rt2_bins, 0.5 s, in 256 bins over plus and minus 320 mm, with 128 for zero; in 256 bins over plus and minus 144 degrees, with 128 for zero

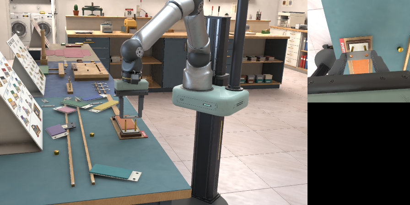R 640 77 83, 1 0 -100, 79 -61 0, 55. Camera 1545 837 471, -78 -57 -28, -60 80 4

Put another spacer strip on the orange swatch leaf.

0 128 128 125 128 128 128 140
